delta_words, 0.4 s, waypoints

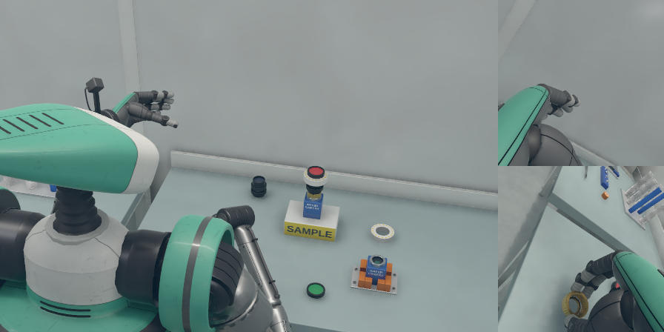R -118 1087 1160, -1 100 10, -90 -5 44, 26, tips 15 27 124, 24 68 125, 6 68 125, -10 40 60, -21 40 54. L -162 752 1302, 96 20 17, 17 1 -98, 96, tips 15 12 123, 21 -106 124, 4 -106 125, -13 -107 122, -28 -104 102. Base. Camera 1126, 1 57 82, 100 -1 0

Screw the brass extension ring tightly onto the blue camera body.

R right 83 up 39 away 1 tipaway 10 ccw 3 tipright 1 close 13t501504499i499496499m500497499r500501497l500501497 L right 0 B500500500
